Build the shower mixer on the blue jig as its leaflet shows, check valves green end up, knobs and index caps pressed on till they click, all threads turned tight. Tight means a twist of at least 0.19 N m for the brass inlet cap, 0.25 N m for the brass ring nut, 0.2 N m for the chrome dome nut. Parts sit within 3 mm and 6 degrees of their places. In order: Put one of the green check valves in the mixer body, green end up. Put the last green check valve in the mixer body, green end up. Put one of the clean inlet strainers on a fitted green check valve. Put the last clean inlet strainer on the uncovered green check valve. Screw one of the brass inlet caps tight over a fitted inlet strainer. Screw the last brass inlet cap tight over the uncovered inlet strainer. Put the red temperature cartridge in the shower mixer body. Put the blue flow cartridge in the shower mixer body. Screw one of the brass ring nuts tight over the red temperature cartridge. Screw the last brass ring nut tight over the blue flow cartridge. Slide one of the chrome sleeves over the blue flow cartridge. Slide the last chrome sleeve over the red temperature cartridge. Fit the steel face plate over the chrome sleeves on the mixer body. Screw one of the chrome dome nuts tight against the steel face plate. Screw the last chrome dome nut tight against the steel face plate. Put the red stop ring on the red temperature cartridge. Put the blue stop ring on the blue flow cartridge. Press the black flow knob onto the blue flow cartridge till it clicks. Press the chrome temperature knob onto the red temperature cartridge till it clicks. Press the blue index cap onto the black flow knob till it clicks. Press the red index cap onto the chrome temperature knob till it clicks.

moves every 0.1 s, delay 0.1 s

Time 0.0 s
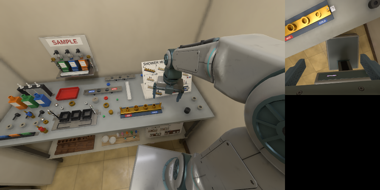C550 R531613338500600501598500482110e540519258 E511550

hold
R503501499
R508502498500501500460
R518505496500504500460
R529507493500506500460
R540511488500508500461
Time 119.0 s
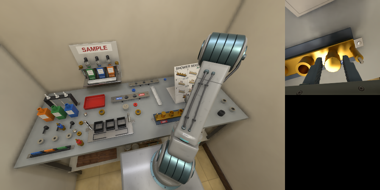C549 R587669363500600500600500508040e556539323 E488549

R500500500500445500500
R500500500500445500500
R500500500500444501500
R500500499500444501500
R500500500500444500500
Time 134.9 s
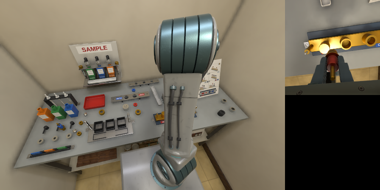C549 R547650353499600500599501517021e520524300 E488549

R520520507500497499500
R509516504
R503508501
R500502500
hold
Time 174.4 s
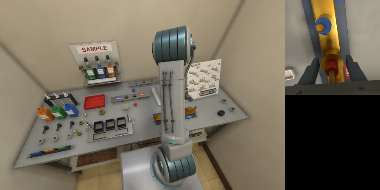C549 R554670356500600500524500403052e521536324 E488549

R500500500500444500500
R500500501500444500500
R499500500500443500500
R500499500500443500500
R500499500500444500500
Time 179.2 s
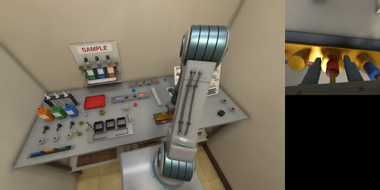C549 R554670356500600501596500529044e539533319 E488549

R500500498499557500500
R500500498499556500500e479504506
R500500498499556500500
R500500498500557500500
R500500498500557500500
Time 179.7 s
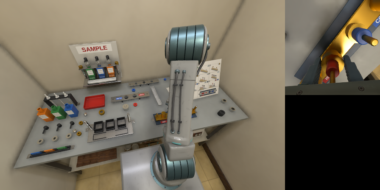C549 R554670356500600501574500433044e529534322 E488549

R499500498500556500500
R499500498500556500500
R499500498500556500500
R499500499500556501500
R499500499500556500500
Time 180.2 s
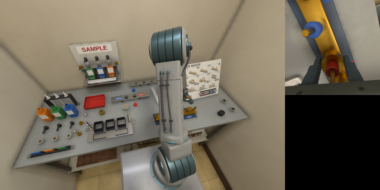C549 R554670356500600501482501402044e519537325 E488549

R499500499500557500500
R499500499500557500500e475512508
R499500499500556500500
R499500500500556500500
R499501500500556500500
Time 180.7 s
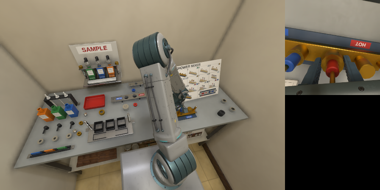C549 R554671355500600501407500464044e508542328 E488549

R500501500500557500500
R500501500500554500500
R500500500500535499490
R500500499500514499490
R500500499500503500490
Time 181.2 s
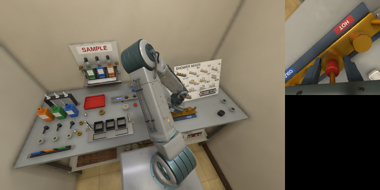C549 R554671356500600501409500542044e498548331 E488549

hold
hold
R500501499500501500500
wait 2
R500501499500501500510
R500501499500501500509
hold
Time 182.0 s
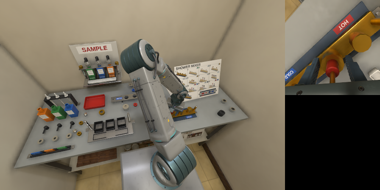C549 R554671356500600501410500543053e498548331 E488549

hold
hold
hold
R500493500
R500485500
R498473500500498500500e491488481
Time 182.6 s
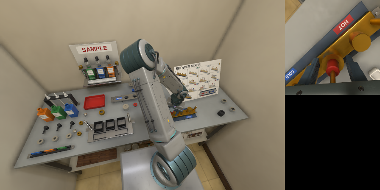C549 R554669355500600501410500544052e498548330 E488549

R495463500499495500514e489484472
R486457501500489500500e488478461
R478456502500482500500e490477454
R469462502500474500500
R462470503499469500500
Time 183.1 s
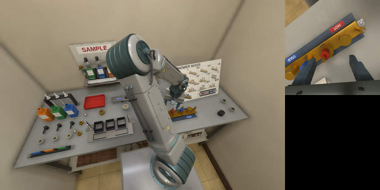C549 R547649356500600501403500525066e493538314 E488549

R458479503499465500500
R456486503500464500500
R455492503500463501500
R455496503500463501500
R455499503500463500500
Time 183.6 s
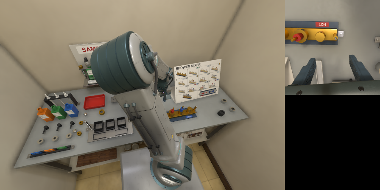C549 R525640357500600501407500462066e492530295 E488549

R455501503500463500500
R455504503500463500500
R456506503500463501500
R456507503499463501500
R456508503500464500500
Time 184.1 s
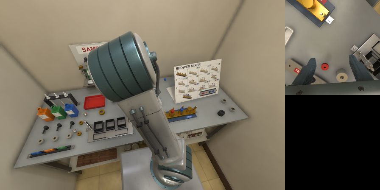C549 R501642359500600501451500413066e493529290 E488549

R455510503500464500500
R455511503500463501500
R456512503500463501500
R457513503500464500500
R457514503500464500500
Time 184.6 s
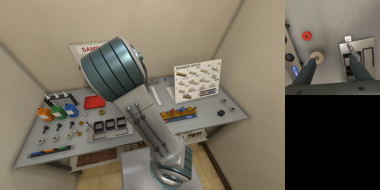C549 R478648360500600500516500401066e488532293 E488549

R456515503500464501500
R457515503500465501500
R457516503500465500500
R457517503500464500500e480517511
R457519503500464501500e480518511
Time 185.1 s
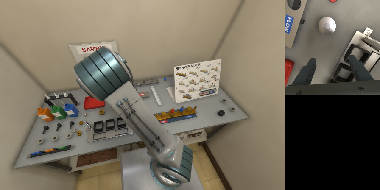C549 R455656362500600500573500432066e479539299 E488549

R457520502500465501500e482520513
R458520503500465501500
R458521503500465500500
R460523503500467500500
R464523502500471501500
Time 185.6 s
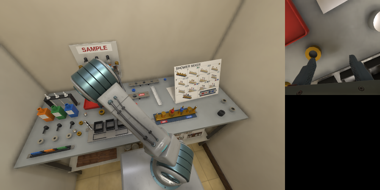C549 R433666363500600500599500489066e469550306 E488549

R472521502500477501500
R482516501501484501500
R490512500501491501500
R496506500
hold
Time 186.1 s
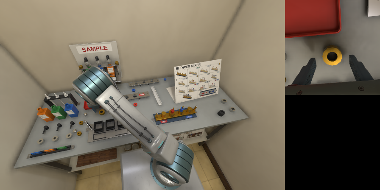C549 R422675364499600501598500521066e464560311 E488549

R500500500500500500500
hold
R500501501
R500504501
R501508501
R501511501
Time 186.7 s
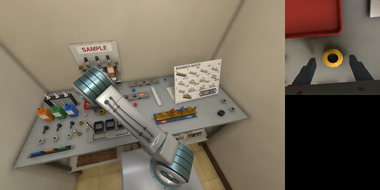C549 R421677364499600501598500521066e463561311 E488549

R501512501
R500511500
R500509500
hold
R500501500
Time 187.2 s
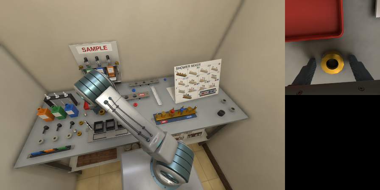C549 R422682365499600501598500521066e462564313 E488549

R500500500500500500460
R500500499500500500460
R500500500500500500460
R500500500500500500490
R500500500500500500490
R500500500500500500490
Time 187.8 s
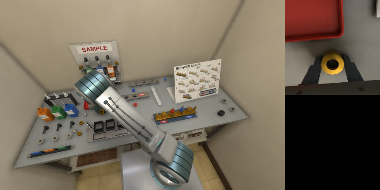C549 R421682365499600501598501521043e462564313 E488549

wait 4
R501494500
R502487500500499500500
R509478499500495500500
R519474499500490500500
R533472499500483500500
R544473499499478500500
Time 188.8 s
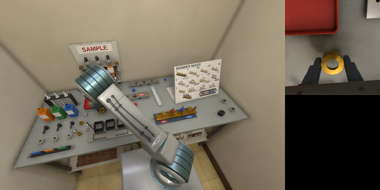C549 R425675364499600501596500528043e466558312 E488549

R550476499499475500500
R552480498500473499500
R554483498500472499500e536474498
R554484498500472499500
R554485499500472500500
